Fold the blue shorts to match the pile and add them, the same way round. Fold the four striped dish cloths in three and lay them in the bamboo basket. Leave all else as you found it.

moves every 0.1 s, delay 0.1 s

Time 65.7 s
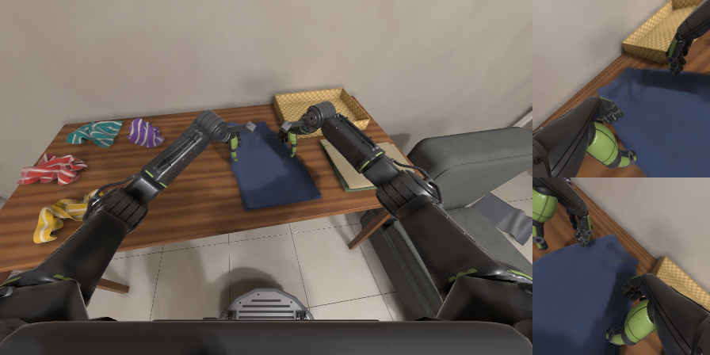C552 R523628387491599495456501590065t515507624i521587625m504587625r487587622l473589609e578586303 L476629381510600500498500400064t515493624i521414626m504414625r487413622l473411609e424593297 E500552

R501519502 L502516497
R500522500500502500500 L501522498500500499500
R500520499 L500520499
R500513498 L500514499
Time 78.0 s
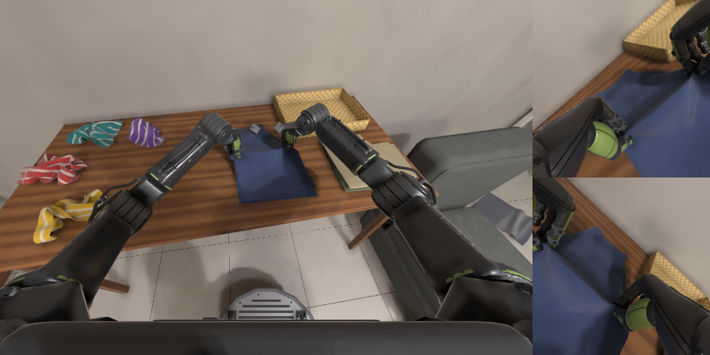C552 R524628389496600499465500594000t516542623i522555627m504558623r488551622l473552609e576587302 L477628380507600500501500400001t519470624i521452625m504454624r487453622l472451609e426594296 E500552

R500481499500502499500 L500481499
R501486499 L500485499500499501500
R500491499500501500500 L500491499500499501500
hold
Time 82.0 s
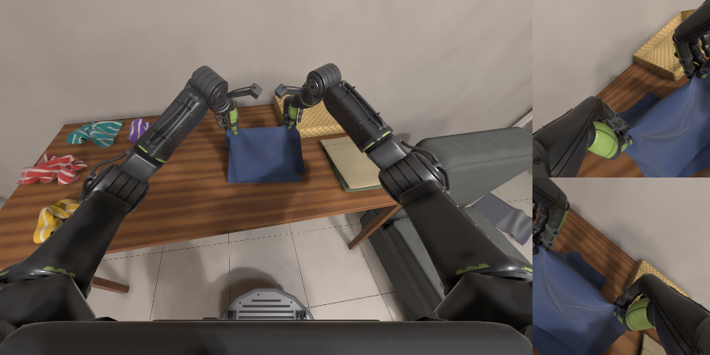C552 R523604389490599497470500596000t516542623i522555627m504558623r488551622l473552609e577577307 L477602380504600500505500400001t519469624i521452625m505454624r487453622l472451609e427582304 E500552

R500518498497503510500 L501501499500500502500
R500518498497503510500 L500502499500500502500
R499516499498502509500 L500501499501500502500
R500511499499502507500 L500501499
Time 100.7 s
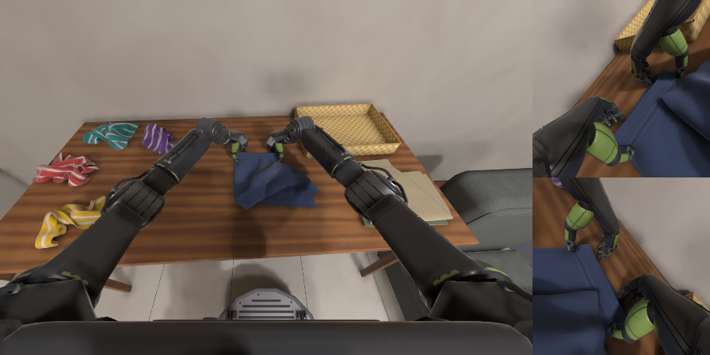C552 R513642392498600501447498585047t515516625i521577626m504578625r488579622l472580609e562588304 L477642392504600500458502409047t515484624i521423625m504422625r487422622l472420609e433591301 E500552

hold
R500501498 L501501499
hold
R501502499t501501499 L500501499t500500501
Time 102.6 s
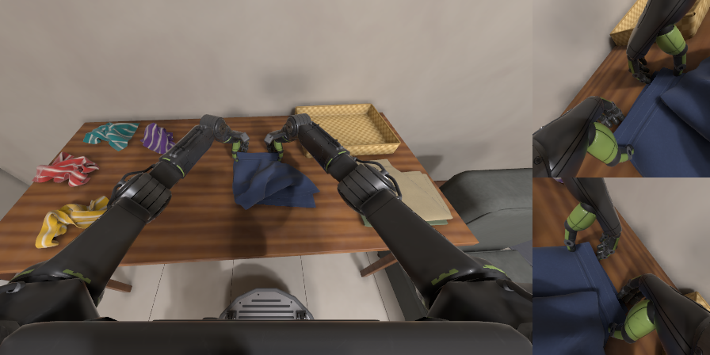C552 R513642393501600496448504585047t515515625i521577625m504578625r488579622l472580609e557584306 L477643392501600494458495409046t515484624i521423625m504422625r487422622l472420609e437588303 E500552

L500502499
Ri500502500 Lt502501501m500500501
hold
Rt501502499 Lt502500501
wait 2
Rt500505500i500496500m500496500r500495500l500495500 Lt501495500i500505500m500505500r500505500l500505500
R501502497 L499502497t500495500
R502503496i500496500m500496500r500495500l500495500 L499502496i500505500m500506500r500505500l500505500
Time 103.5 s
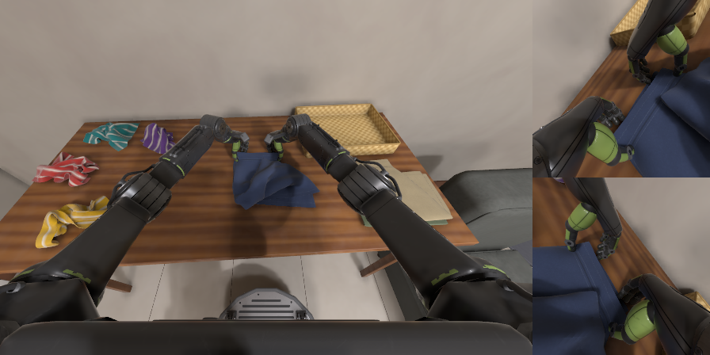C552 R513642393501600496448504585045t515517624i521577625m504577625r488577622l472579609e557585306 L477643392501600494458495409045t515484624i521424625m504424626r487423622l472421609e437588304 E500552

R503503496t500504500i500496500m500496500r500495500l500495500 L499502496t500495500i500504500m500505500r500506500l500505500
R503503496i500496500m500496500r500495500l500495500 Lt500495500i500505500m500505500r500506500l500505500
R503503496t500504500i500496500m500496500r500495500l500495500 L499503497i500505500m500506500r500506500l500505500
R503503496t500504500i500496500m500496500r500495500l500495500 L499502496t501495500i500505500m500506500r500506500l501505500
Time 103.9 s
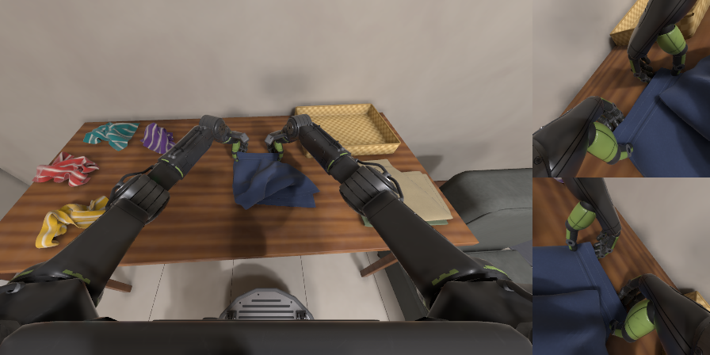C552 R513642392500600496448504585037t515520624i521574625m504571625r488570622l472572609e558586306 L477643391501600494458495409035t514480625i521430625m504431626r487431622l472428609e436589303 E500552

R503503496t500504500i500495500m500496500r500495500l500495500 L498502496t501494500i500505500m500506500r500506500l501505500
R503503496t500504500i500495500m500495500r500494500l500495500 Lt501494500i500505500m500506500r500506500l500505500
R503504496t500499500i500495500m500495500r500494500l500495500 L499503497t500494500i500505500m500506500r500506500l500505500
R503504496i500495500m500495500r500494500l500494500 L499503496t500493500i500505500m500506500r500506500l500505500
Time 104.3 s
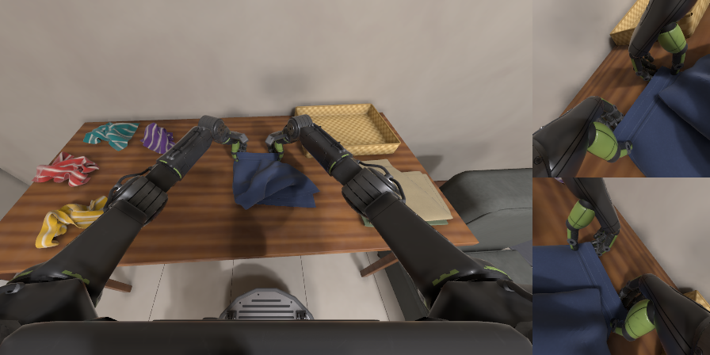C552 R514642391500600496448504585030t515524624i521570626m504567625r488564622l472565609e560587305 L476643390501600494458495409024t515476625i521436626m504438626r487438622l473435609e435590302 E500552

R503503496i500494500m500495500r500494500l500494500 L499503496t500493500i500506500m500506500r500506500l500505500
R504504496i500494500m500494500r500494500l501494500 L499503496t501492499i500506499m500506499r500506499l500505500
R504504496i500493499m500494499r500494500l501494500 L498503496t501497499i500507499m500507499r500507499l500505500
R504504495i500493499m500494499r500494500l500494500 Li500506499m500507499r500506499l500505500
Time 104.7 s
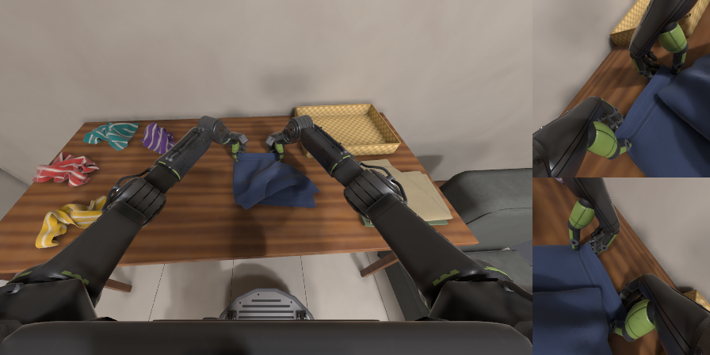C552 R514642391500600496448503585025t515523624i521565626m504562626r488556622l472558609e561587305 L476643390501600494458495409014t514472625i521441626m504445626r487445622l472441609e434590302 E500552

R504504495i499493499m500494499r500494500l500495500 L498502497i500505500m500507499r500505500l500505500
R504503496m500494500r500495499l500495500 L498502496i500505500m500502499r500504500l500505500
Ri500494500m500494500 Li500505500l500505500
R503504497i500494500m500494500 Li500506499
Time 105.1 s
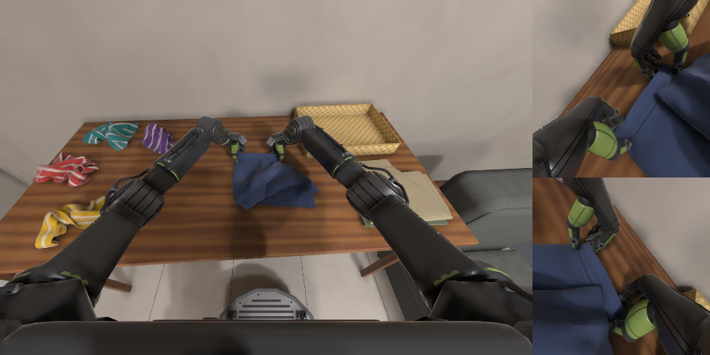C552 R514642390500600496448503585019t515524624i521560626m504556626r488548622l472551610e563588304 L476643389501600494458495409009t515472624i521447626m504448627r487452622l472448609e433591301 E500552

Ri500493499m500493499 L499503498t500491498i499505498m501505498
Ri500492499m500494499 Lt502473491i498513494m501510495
Ri500492499 Lt505459481i498519490m501514493
Rt500509499i499495498m500497498 L498503498t506458477i498522488m501515492
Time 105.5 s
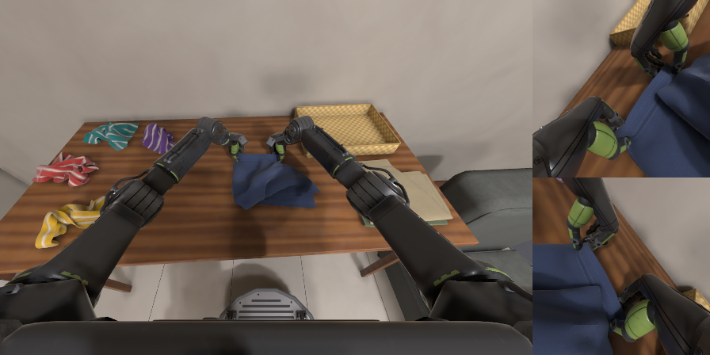C552 R515642390500600496448503585014t516523624i522555626m504549626r488547621l472549609e563588304 L476643389501600494458495409002t515467624i521452625m504448626r487453621l472451609e433591301 E500552

Rt502527493i498486494m501492496 Lt506459477m501515492
Rt504542483i497478489m502488494 Lt506459476i498524487m501515492
Rt505544478i498476487m502487493 Lt506458476i497525486
Rt505544477 Li497526486
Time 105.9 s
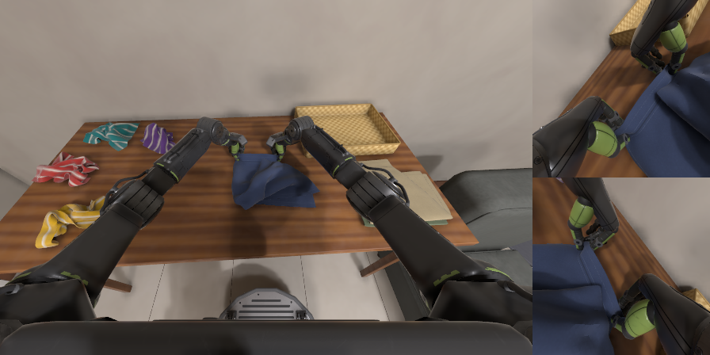C552 R515642390500600496448504585004t516530624i521549625m503547625r488547621l472549609e563588304 L476643389501600494458495409000t516464623i521450625m504451625r487453621l472451609e433591301 E500552

Rt505543477i497474486
R503502499t505543477 L499501498m501515492
R503498499500501500500t505544477i497473485 L499497498500499500500
R502491499 L498490498501498500500t506458476
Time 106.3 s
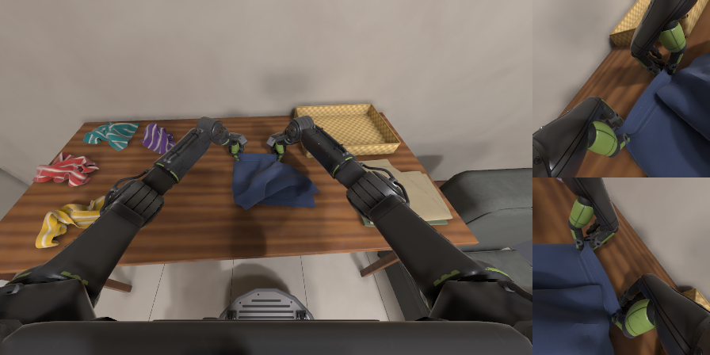C552 R515642390500600496448504585002t516532623i521551626m503548626r488547621l472549609e563588304 L476642388501600494458495409000t516464623i521450625m504452625r487453621l472451609e433591301 E500552

R502484499501502501500i496472485 L498482498502498499500
R503478499502502501500m503486491 L498477498503498499500i496527485
R503476498502502500500 L498475497503498499500
R502475498502502500500t505544476 L498475497502498499500
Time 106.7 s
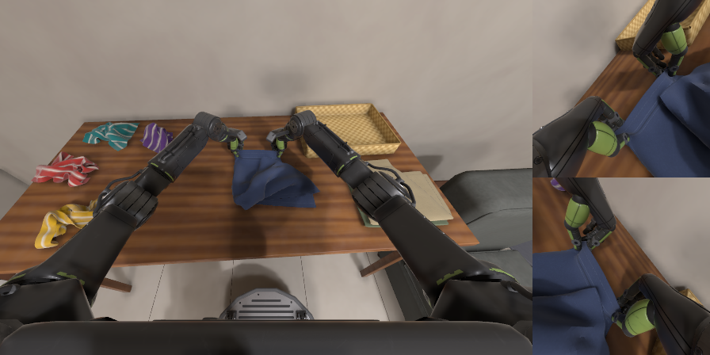C552 R515636389499600497450502587002t516533624i522551626m503549626r488547621l472549609e566588304 L476636388503600497461499408000t515463623i522450625m504453625r487453621l472451609e430591300 E500552

R502476498502501501500 L498475497502498500500
R502476498502501501500 L499475497502498500500
R503475497 L499474496
R503475496502501501500 L499474495502499499500
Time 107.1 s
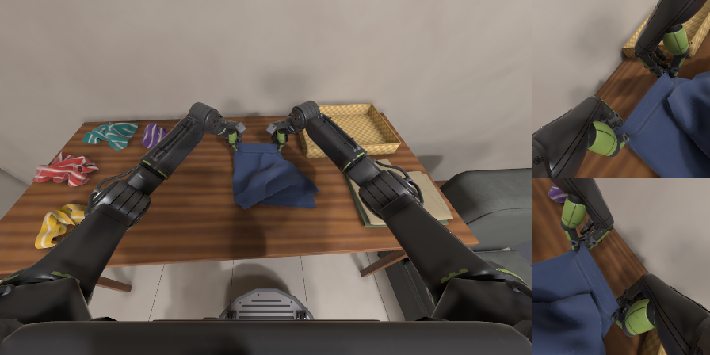C552 R515626388498600500451499587002t516533624i522551626m503549627r488547621l472549609e569587304 L476626387504600500463501407000t515463623i522450625m504453625r487453621l472451609e426590299 E500552

R502475495502501501500 L499474494
R502476494 L499476493502499500500
R502475493501501501500 L500475493502499500500
R502476492502501501500 L500476492502499499500
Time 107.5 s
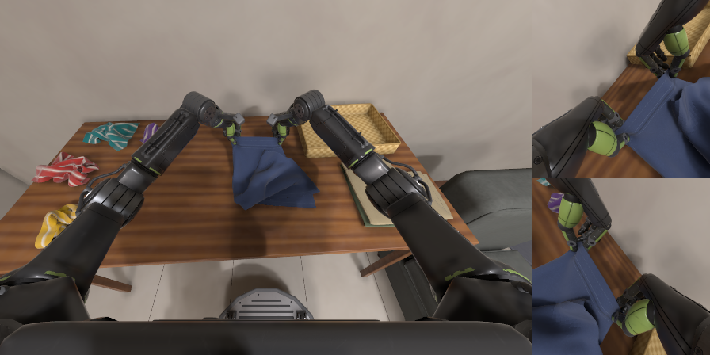C552 R515616386497600503452496588002t516533624i522552626m503549627r488547621l472549609e573586304 L476616384504600503464504407000t515463623i522450625m504453625r487453621l472451609e423588299 E500552

R502477493 L500476492
R502481494501501500500 L500482493501499500500
R501487495 L499488495
R501493497 L499493497
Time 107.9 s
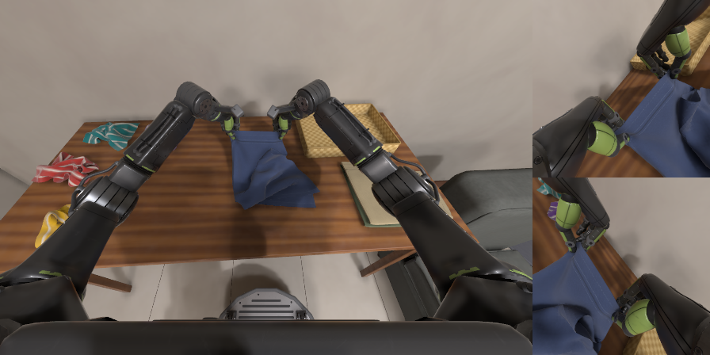C552 R515608384496600505454494588003t516533624i522552626m503550627r488547621l472549609e575584304 L476608382505600505465506406000t515463623i522450625m504453625r487453621l472451609e421586299 E500552

hold
hold
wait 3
R502494498501500501500 L500494497501500499500
R502489495502500501500 L500489495502500499500
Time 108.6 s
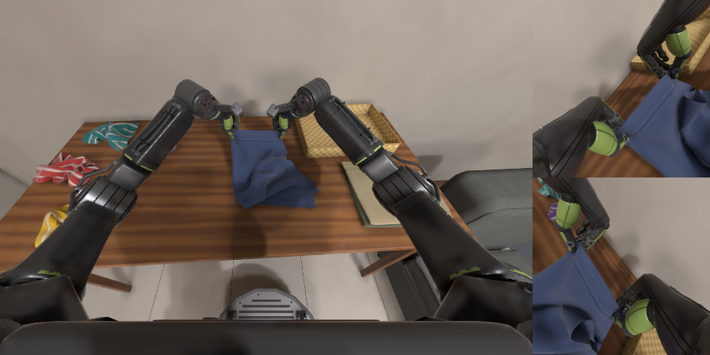C552 R515607384496600505454494588003t516533624i522552626m503550627r488547621l472549609e576584304 L476607381505600505465506406000t515463623i522450625m504453625r487453621l472451609e421586299 E500552

R502481491504501502500 L501482491504500499500
R502475488505501502500e512496498 L501475488506500498500e489496497
R502470486505500503500 L500471486506500498500
R502469486505500503500 L501470486506500498500
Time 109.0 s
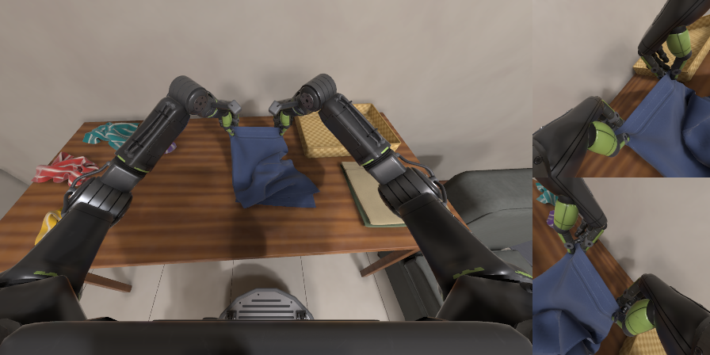C552 R515601381493599510454488588002t516533624i522552626m503550627r488547621l472549609e579584303 L476600378507599510465512407000t515463623i522450625m504453625r487453621l472451609e418586298 E500552

R502469486506500503500 L501469486506500497500
R501470487506500503500 L501470486506500497500t506458476
R501470487505500503500 L501470486506500498500
R502469486505500503500 L501469486506500498500
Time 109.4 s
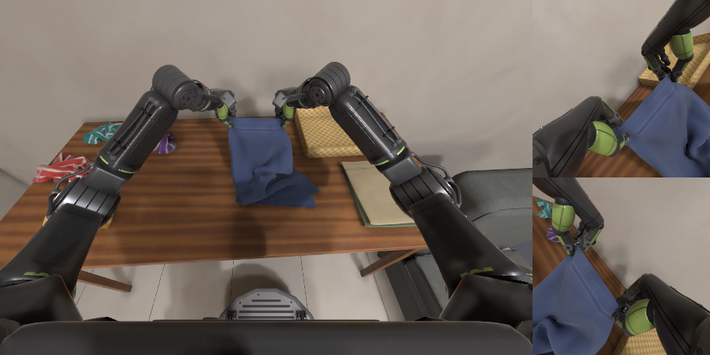C552 R516588375489598519455478587002t516534624i522552626m503550627r488547621l472549609e584583302 L477588373511598519466522408000t515463623i522450626m504453625r487453621l472451609e414584297 E500552

R502469486506500503500 L501470486506500498500m502513492
R501469486506500503500 L501470486506500497500
R501469486506500504500 L501470486506500497500
R501470486506500504500 L500470486506500498500
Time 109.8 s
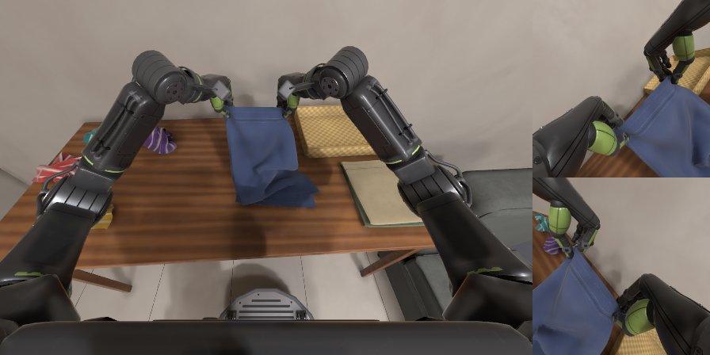C552 R516575370485595527456469585002t516534624i522552626m503550627r488547621l472549609e587580302 L477575368514595528467532411000t515463624i522450626m503453626r487453621l472451609e411582297 E500552

R502470486506500503500 L501469486506500498500
R502469487507500503500 L501469486507500497500
R502469487507500504500 L500470486508500497500
R501470486507500504500 L500470486508500497500
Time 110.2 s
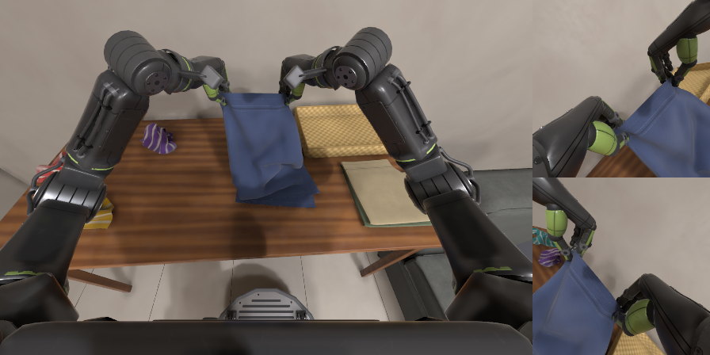C552 R516562365480591536458459581002t516534624i522552626m503550627r488547621l472549609e589578302 L478562363518591537469541414000t515463623i522450626m503453626r487453621l472451609e410579297 E500552

R501469486507500504500i495470484 L500470486508501497500
R501469486508500504500 L501470486508501497500
R502470487508500504500 L501470486508500497500
R502470487508500504500 L501470486508500497500
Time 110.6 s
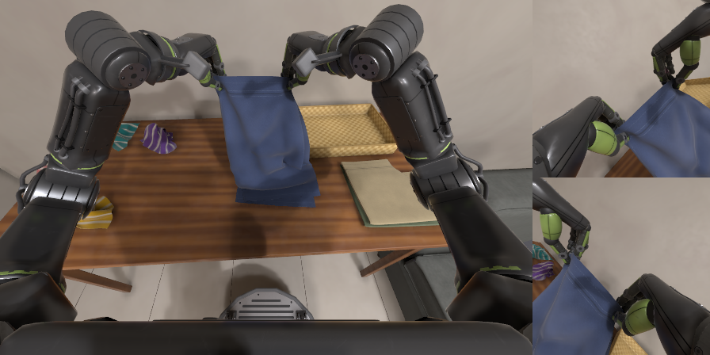C552 R517549360475585546461448576002t516534623i522553626m503550627r488547621l472549609e590575303 L478550357522585548470553420000t515463623i522450626m503453626r487453621l472451609e409576298 E500552

R502470486508500504500 L501470486508500497500
R502470486508500504500 L500469486508500497500
R501470487507500504500 L500470486508500497500
R501469487508500505500 L500470487508500497500
